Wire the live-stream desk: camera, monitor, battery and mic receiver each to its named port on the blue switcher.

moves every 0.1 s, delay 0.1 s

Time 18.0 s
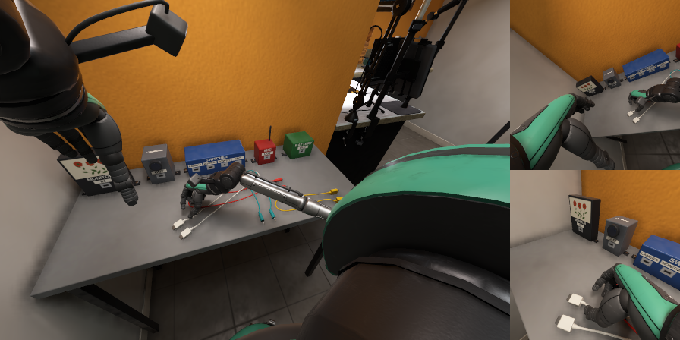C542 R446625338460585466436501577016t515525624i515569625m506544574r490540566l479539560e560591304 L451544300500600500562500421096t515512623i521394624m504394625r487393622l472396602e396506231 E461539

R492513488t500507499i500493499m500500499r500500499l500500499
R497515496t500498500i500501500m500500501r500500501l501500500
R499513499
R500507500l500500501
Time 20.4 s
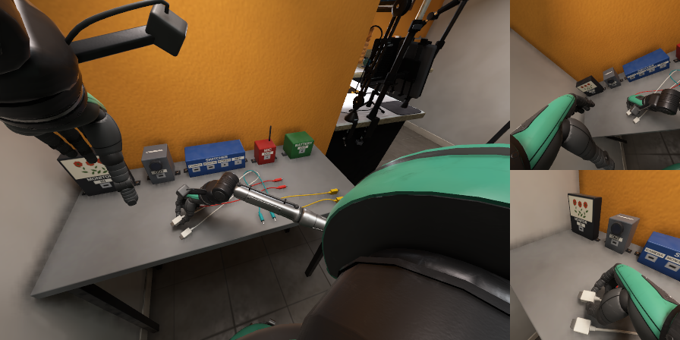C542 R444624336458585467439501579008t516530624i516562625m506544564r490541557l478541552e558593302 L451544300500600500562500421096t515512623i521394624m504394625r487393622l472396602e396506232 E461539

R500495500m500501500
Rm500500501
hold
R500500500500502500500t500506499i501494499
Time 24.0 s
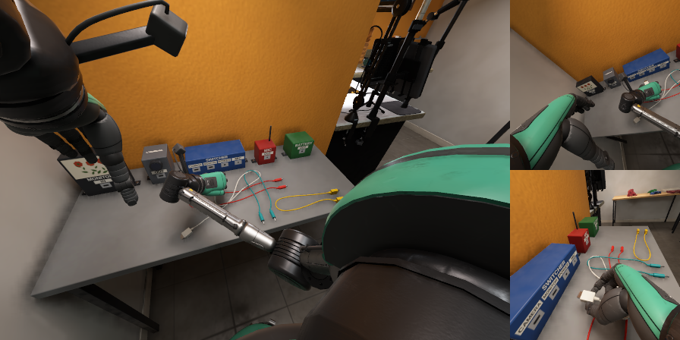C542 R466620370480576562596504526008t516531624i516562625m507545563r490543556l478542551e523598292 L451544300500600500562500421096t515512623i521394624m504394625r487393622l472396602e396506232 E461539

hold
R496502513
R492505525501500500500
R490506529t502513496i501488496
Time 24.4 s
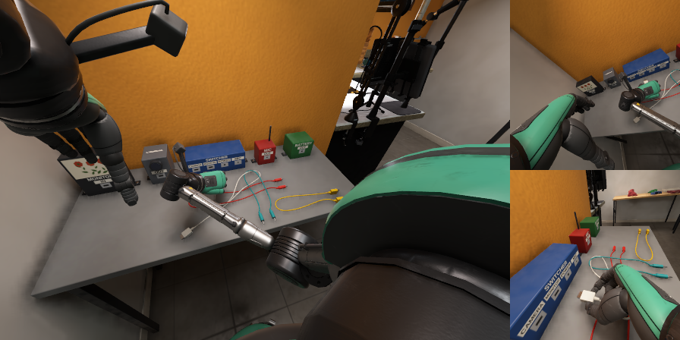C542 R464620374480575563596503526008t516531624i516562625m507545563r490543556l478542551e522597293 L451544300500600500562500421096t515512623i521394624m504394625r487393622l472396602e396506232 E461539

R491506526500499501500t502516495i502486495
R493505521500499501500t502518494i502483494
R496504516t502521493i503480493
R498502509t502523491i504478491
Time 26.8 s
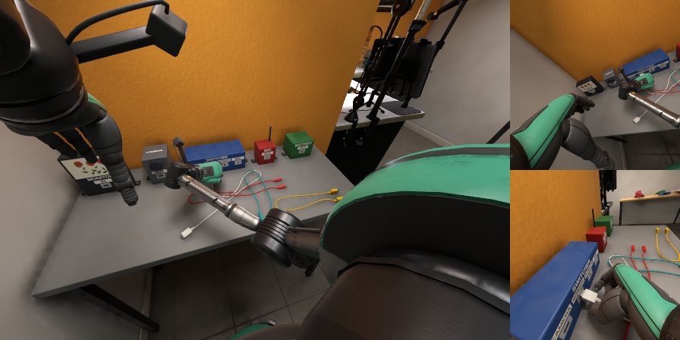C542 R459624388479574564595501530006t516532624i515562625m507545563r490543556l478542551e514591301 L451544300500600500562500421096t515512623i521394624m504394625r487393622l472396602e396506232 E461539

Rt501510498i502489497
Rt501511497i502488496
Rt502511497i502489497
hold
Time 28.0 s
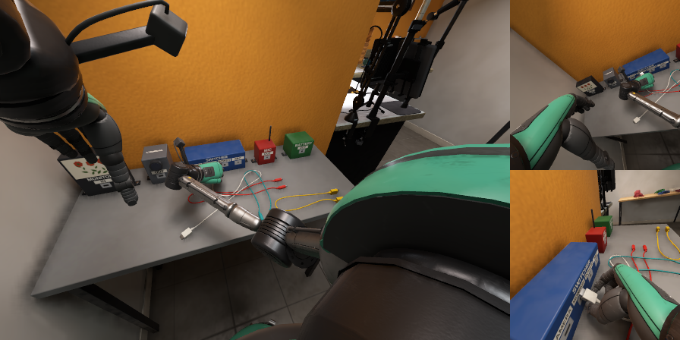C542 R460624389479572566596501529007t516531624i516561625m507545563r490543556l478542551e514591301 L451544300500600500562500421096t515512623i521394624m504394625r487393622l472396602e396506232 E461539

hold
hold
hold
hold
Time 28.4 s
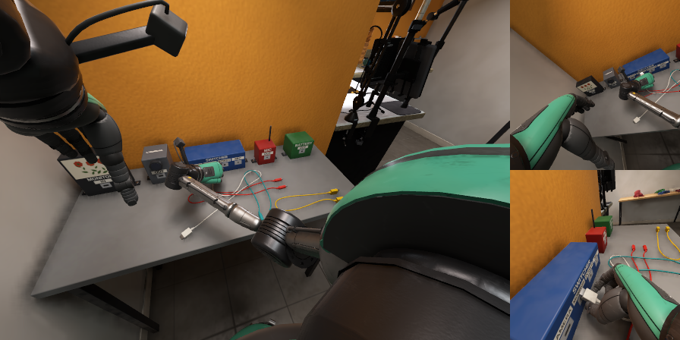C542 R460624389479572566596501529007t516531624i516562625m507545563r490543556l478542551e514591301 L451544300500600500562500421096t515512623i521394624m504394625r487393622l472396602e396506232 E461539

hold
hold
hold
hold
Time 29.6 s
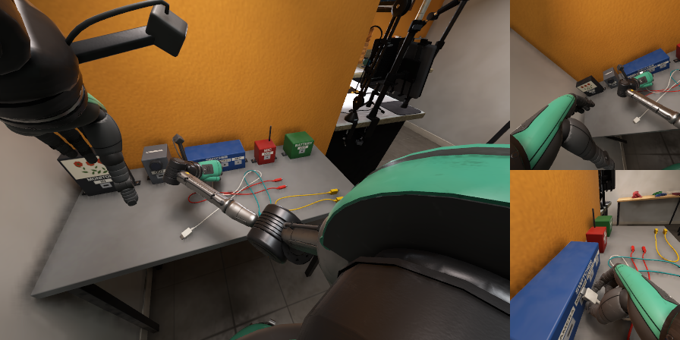C542 R459624390481576563596501528007t516532624i516562625m507545563r490543556l478542551e512589302 L451544300500600500562500421096t515512623i521394624m504394625r487393622l472396602e396506232 E461539

hold
hold
hold
hold
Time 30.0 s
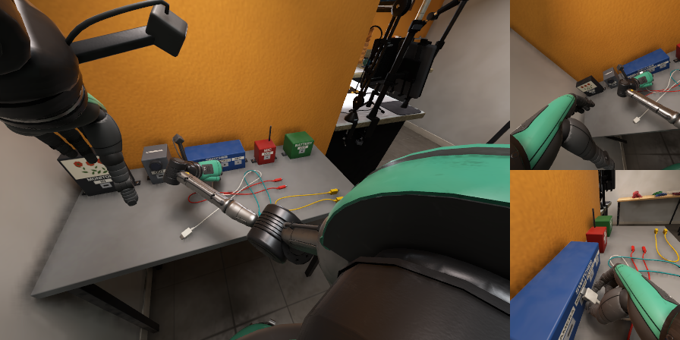C542 R459624390481576563596501528007t516532624i516562625m507545563r490543556l478542551e512589302 L451544300500600500562500421096t515512623i521394624m504394625r487393622l472396602e396506232 E461539

hold
hold
hold
hold
hold
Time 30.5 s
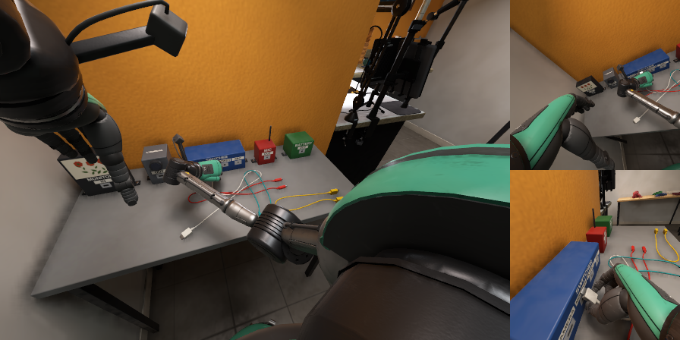C542 R459624390481576563596501528007t516532624i516562625m507545563r490543556l478542551e512589302 L451544300500600500562500421096t515512623i521394624m504394625r487393622l472396602e396506232 E461539

hold
hold
R499499502498501499500
R499499503495501498500
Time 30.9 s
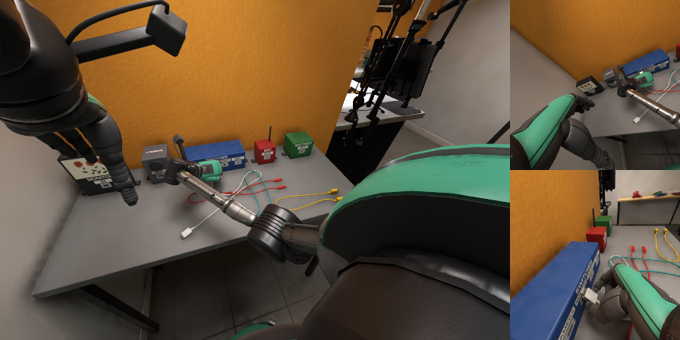C542 R459624390481576562596501528007t516532624i516562625m507545563r490543556l478542551e511588302 L451544300500600500562500421096t515512623i521394624m504394625r487393622l472396602e396506232 E461539

R498498503
hold
hold
R501500500
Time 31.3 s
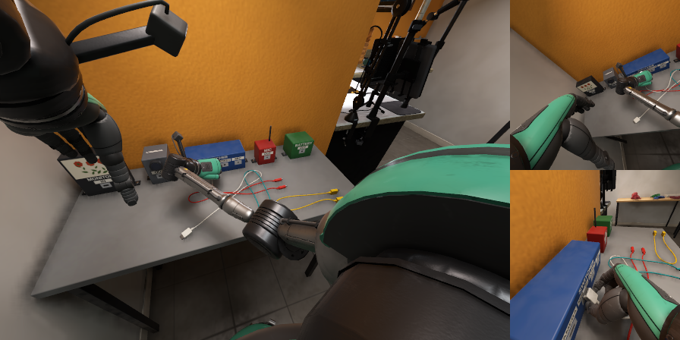C542 R459623390483579559596501527007t516532624i516562625m507545563r490543556l478542551e509586303 L451544300500600500562500421096t515512623i521394624m504394625r487393622l472396602e396506232 E461539

hold
hold
hold
Rt503519494i503480492
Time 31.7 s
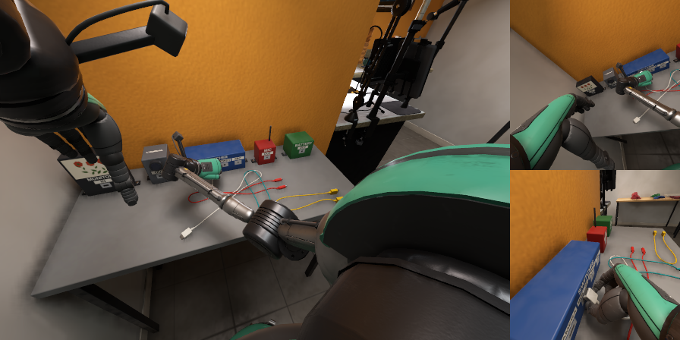C542 R459624390483579559596501527007t516532624i516562625m507545563r490543556l478542551e509587303 L451544300500600500562500421096t515512623i521394624m504394625r487393622l472396602e396506232 E461539

hold
hold
hold
hold
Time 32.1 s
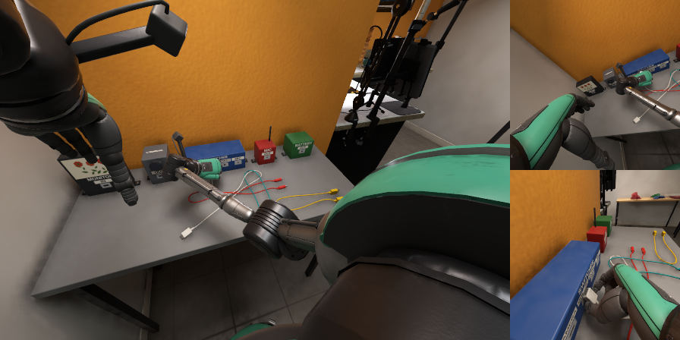C542 R459624390483579559596501527007t517531624i516561625m507545563r490543556l478542551e509587303 L451544300500600500562500421096t515512623i521394624m504394625r487393622l472396602e396506232 E461539

hold
hold
hold
R499499503497501499500
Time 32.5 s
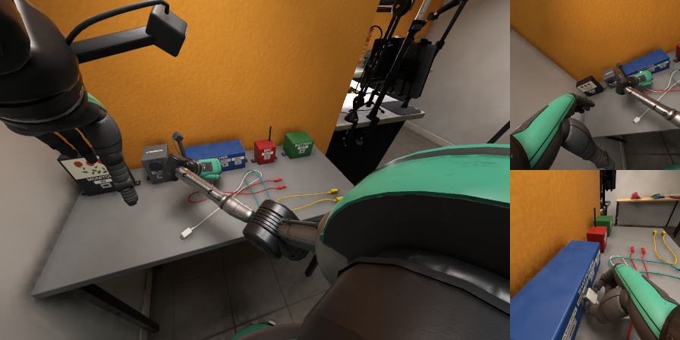C542 R459624390483579559596501527007t517531624i516561625m507545563r490543556l478542551e510587303 L451544300500600500562500421096t515512623i521394624m504394625r487393622l472396602e396506232 E461539

R497499505495502498500
R497499504496502499500
hold
hold
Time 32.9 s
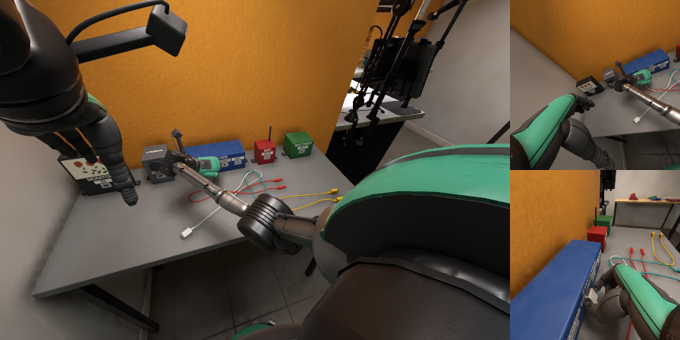C542 R458624391485582556597501525007t517531624i516561625m507545563r490543556l478542551e506583305 L451544300500600500562500421096t515512623i521394624m504394625r487393622l472396602e396506232 E461539

Rt503524491i503477490
Rt503528489i504473488
Rt504532486i506470485
Rt503525491i504477490m500500499l500501499
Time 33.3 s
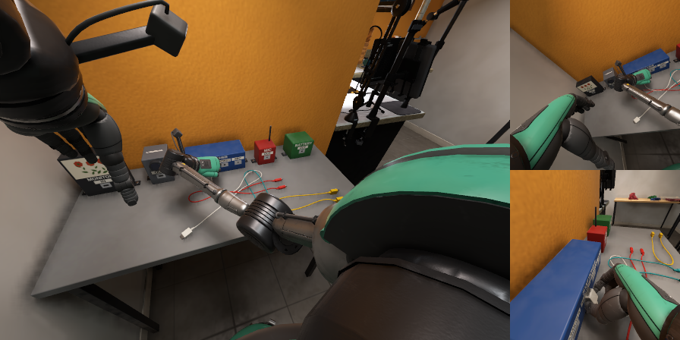C542 R458623391485582556597501525007t517531624i516561625m507545563r490543556l478542551e506583305 L451544300500600500562500421096t515512623i521394624m504394625r487393622l472396602e396506232 E461539

Rt502519494i503482493
hold
Rt503523492i502478491l501500500
Rt505528489i505475489m500500501
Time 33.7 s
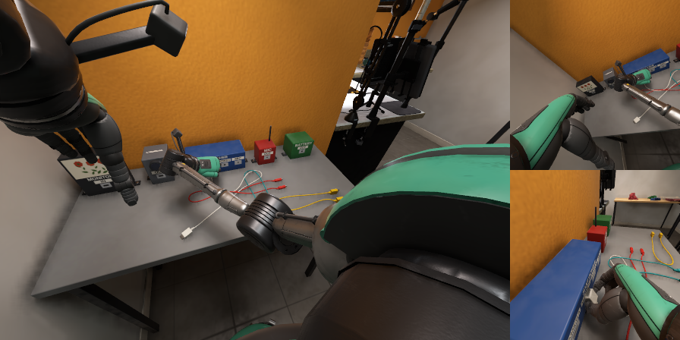C542 R458623391485582556597501525007t516531624i515561625m507545562r490543555l478543550e506583305 L451544300500600500562500421096t515512623i521394624m504394625r487393622l472396602e396506232 E461539

Rt503521493i503481493
Rt501506499i501494499m500500501l499500500
R500499500498499499500t500499500i500501500m500500499
R500499499492497497500t500498500i500501500m500500499
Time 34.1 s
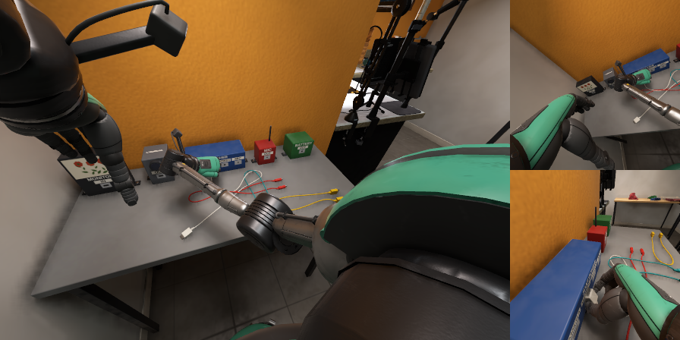C542 R458623391485582556597501525008t516530624i515562625m507545562r490543555l477542550e506583305 L451544300500600500562500421096t515512623i521394624m504394625r487393622l472396602e396506232 E461539

R500498498487496496500
R501499493489497497500
R504500489494499498500m500500501r500500501l501500500
R506501486
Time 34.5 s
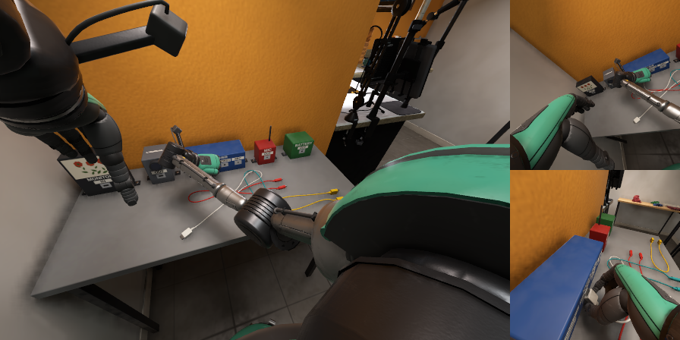C542 R458623389486589543596501529011t516528624i515563625m507545562r490543555l477542550e506582305 L451544300500600500562500421096t515512623i521394624m504394625r487393622l472396602e396506232 E461539

R505500487e510510496
R503501492i500499499
hold
hold
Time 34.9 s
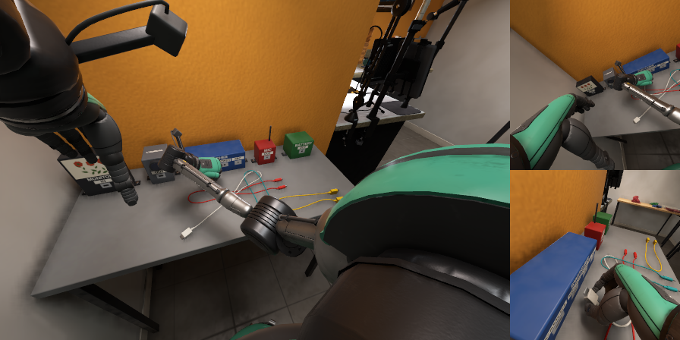C542 R460624385487590542596500529011t516528624i515563625m507545562r490543556l478542550e508585304 L451544300500600500562500421096t515512623i521394624m504394625r487393622l472396602e396506232 E461539

hold
R501498502t500505499i501498500m499498511r500497509l501497509
R501497504t500512497i501492498m500498509r500498507l501497507
Rt501517495i502485495m500500503r500499502l501499503
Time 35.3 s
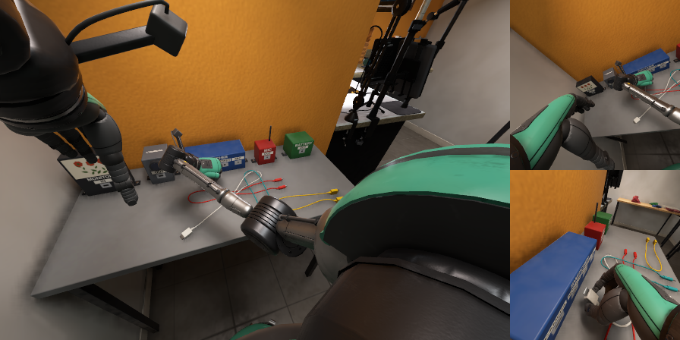C542 R460623385487590542596500529008t516530624i516563625m506543568r490541561l478540555e508584305 L451544300500600500562500421096t515512623i521394624m504394625r487393622l472396602e396506232 E461539

Rm500500497l501501498
Ri502484495
R500500500m500500497r500501497l500501498
R499500501m500500497l500500498
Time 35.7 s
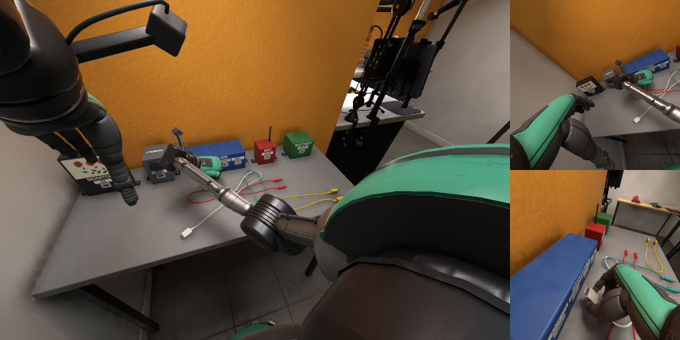C542 R460623386487590542596500529006t515531624i515562625m506543568r490541560l479540555e508584305 L451544300500600500562500421096t515512623i521394624m504394625r487393622l472396602e396506232 E461539

R498499503m500500497r500501497l500501498
hold
Rm500501498r500501498l500501498
R500500500
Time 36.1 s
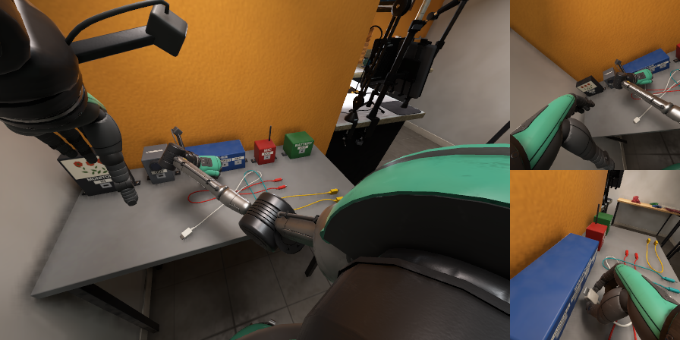C542 R460623387487590542596500529007t515531624i515562625m507544563r490542557l478542552e507583305 L451544300500600500562500421096t515512623i521394624m504394625r487393622l472396602e396506232 E461539

hold
R500500498t501514496i502487496m500501499
R501502489503499501500t501512497i502489497
R502505480507499502500t501510497i502490497
R502508480507500502500t501509498i501491497
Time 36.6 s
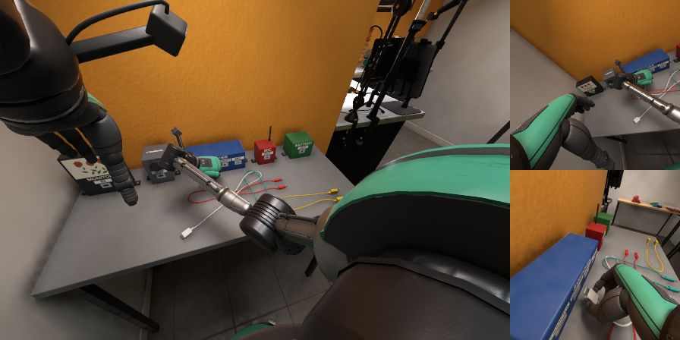C542 R460624384486588544595500530007t515531624i515562625m507545562r490543556l478542551e511588302 L451544300500600500562500421096t515512623i521394624m504394625r487393622l472396602e396506232 E461539

R501509487505500502500t501508498
R500511495502500501500i501492498
R500513501t501508498
R499512504i501493498
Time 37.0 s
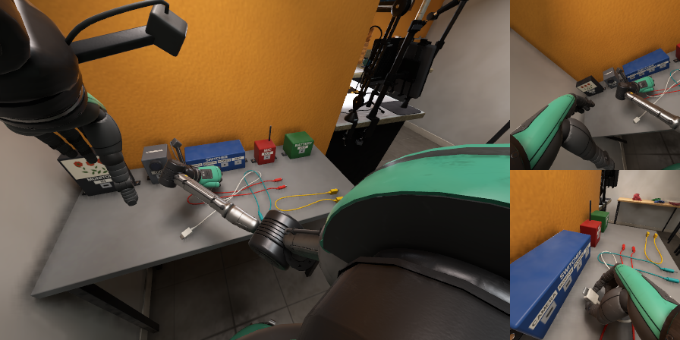C542 R460628380484585550595500530008t516531624i515562625m507545562r490543556l478542551e512591299 L451544300500600500562500421096t515512623i521394624m504394625r487393622l472396602e396506232 E461539

R499510504t500507498
hold
R500502500
hold
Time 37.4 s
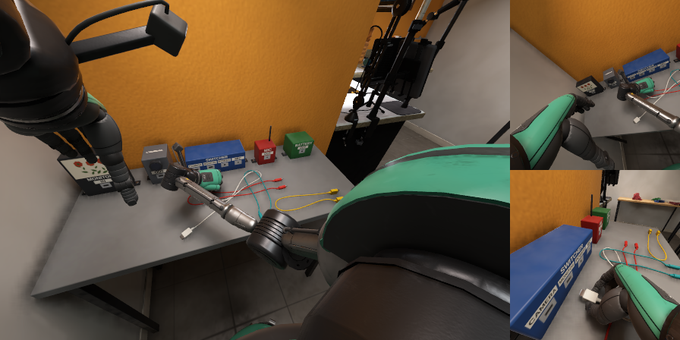C542 R460631381484585550596500530008t516531624i515562625m507545562r490543556l478542551e512590300 L451544300500600500562500421096t515512623i521394624m504394625r487393622l472396602e396506232 E461539

hold
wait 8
Rt500507498
Rt500503499i500497499
Rt500499500i500501500
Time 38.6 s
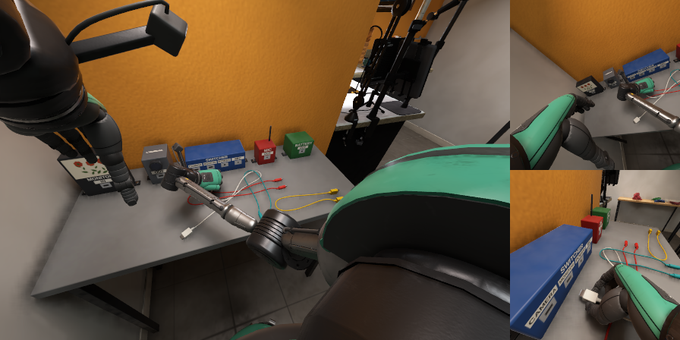C542 R460631381484585550595500530008t516530624i515562625m507545562r490543556l478542551e512590300 L451544300500600500562500421096t515512623i521394624m504394625r487393622l472396602e396506232 E461539

hold
Rt500499500i500502500
Rt500498500i500502500
Rt500497500i500503500
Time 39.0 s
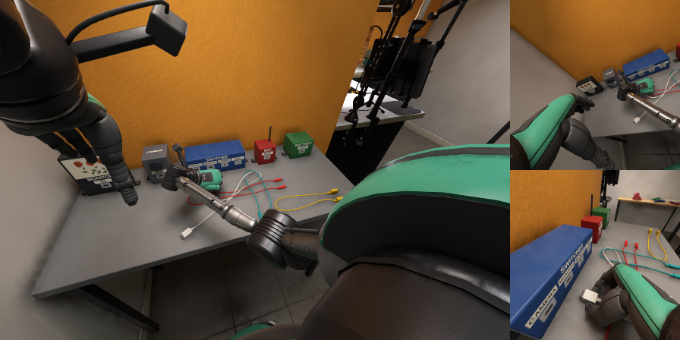C542 R460632381484585550595500530011t516529624i515564625m507545562r490543556l478542551e512590300 L451544300500600500562500421096t515512623i521394624m504394625r487393622l472396602e396506232 E461539

Rt500497500i500502500m500499502r500499501l500499501
Rm500499505r500499504l500500503
R500499499i500501500m500499506l500499504
R501498497i500501500m500500506r500497504l501497504
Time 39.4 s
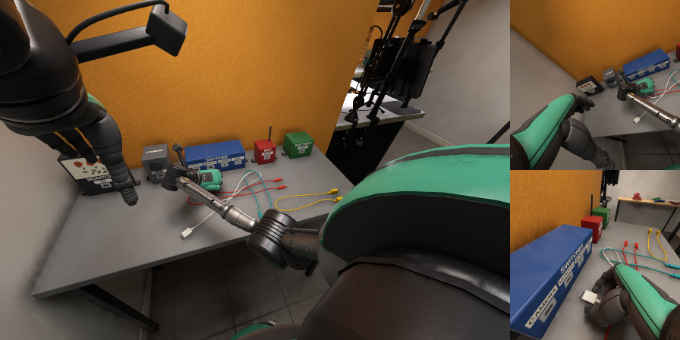C542 R460631381484585550595500530015t515526624i515567625m507544566r490542559l478541553e512590299 L451544300500600500562500421096t515512623i521394624m504394625r487393622l472396602e396506232 E461539

R501500496r500499505l501498504
R501502497l500500503
R501503499m500500502r500501503l500500503
Rm500500502r500500502
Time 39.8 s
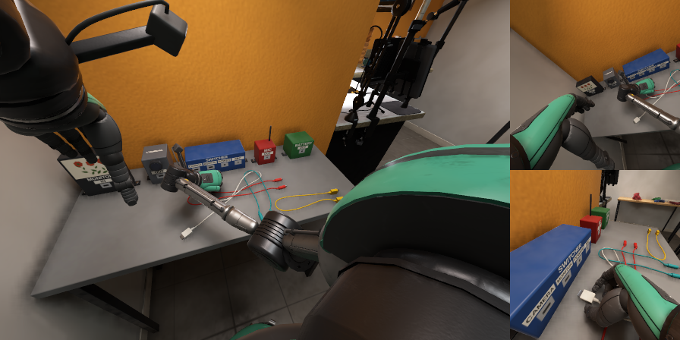C542 R460632380484585550595500530015t515526624i515568625m507544570r490540564l478539558e512591299 L451544300500600500562500421096t515512623i521394624m504394625r487393622l472396602e396506232 E461539

Rm500500502
R500500500t499499500m500500502
hold
Rm499500502
R500499501t498499500
Rm500500501
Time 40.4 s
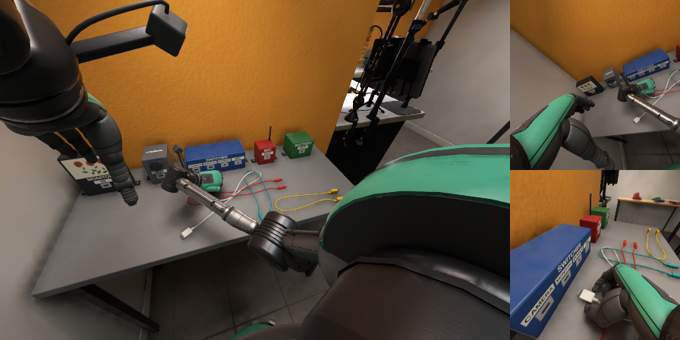C542 R460632380484585550595501530015t515525624i515568625m506543574r490540566l478539559e512591299 L451544300500600500562500421096t515512623i521394624m504394625r487393622l472396602e396506232 E461539

R499501501
hold
hold
hold
Rt500502500i500498500
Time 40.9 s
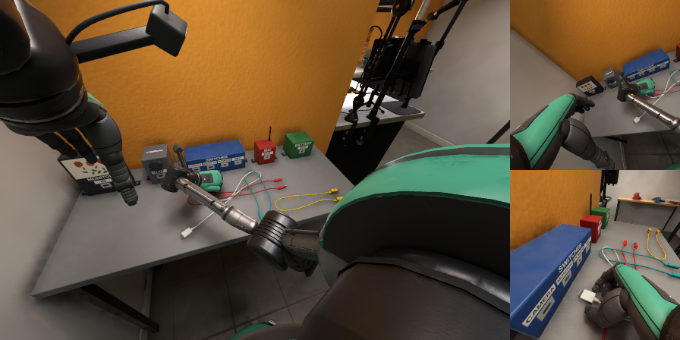C542 R460632380484585550595501530015t515526624i515568625m507543574r490540566l478539559e512591299 L451544300500600500562500421096t515512623i521394624m504394625r487393622l472396602e396506232 E461539

Rt500504500i500497500
Ri500496500
Rt500504500i500496500
R501501500t500504500i500496500
Ri500496500
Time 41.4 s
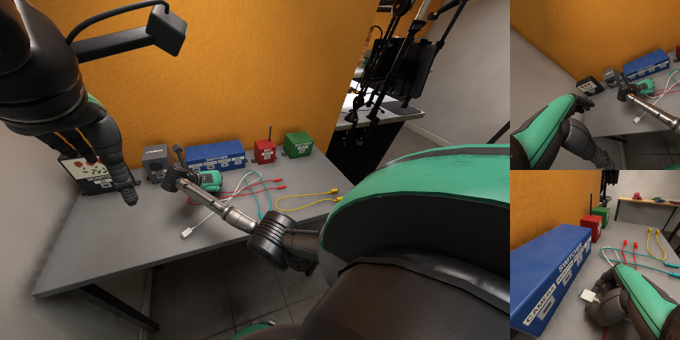C542 R460632380484585550595501530010t516529624i515564625m507543574r490540566l478539559e512591299 L451544300500600500562500421096t515512623i521394624m504394625r487393622l472396602e396506232 E461539

Rt499501500i500499500
Rt500506498i501494498m500500499r500500499l501500499
Rt500512496i501489496m500500497r500500497l501500497
Rt500514496i502488496
